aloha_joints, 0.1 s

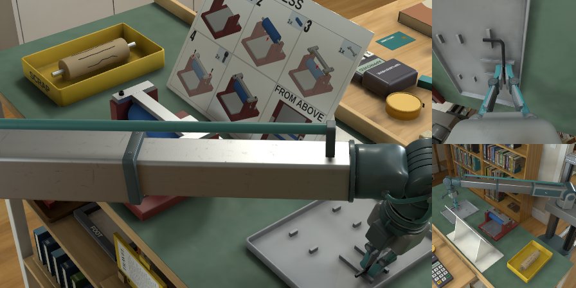R joints 46 94 265 265 11 -104 138, 742 -647 23, 1 26 -97, -3 -97 -26, 4. Torso joints 541. Base. Camera 70 -1090 832, 50 62 -60, 78 -62 0
[0.797, 1.644, 0.265, 0.265, 0.195, -1.821, 2.408, 0.04, 0.541, 0.000, 0.000, 0.000]

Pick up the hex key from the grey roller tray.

[0.802, 1.659, 0.264, 0.264, 0.213, -1.820, 2.368, 0.00, 0.541, 0.000, 0.000, 0.000]
